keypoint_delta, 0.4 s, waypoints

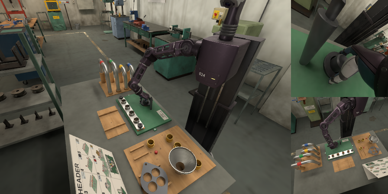R 7 721 887, 2 100 -2, 100 -2 -2, 77, tips 11 -5 104, 21 86 105, 5 84 105, -9 36 47, -19 35 43. Base. Camera 741, 0 60 80, 100 -1 0

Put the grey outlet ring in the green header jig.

R501498500494501499503501499t500496500i500501500m500503500r500500500l501500500 B500500500
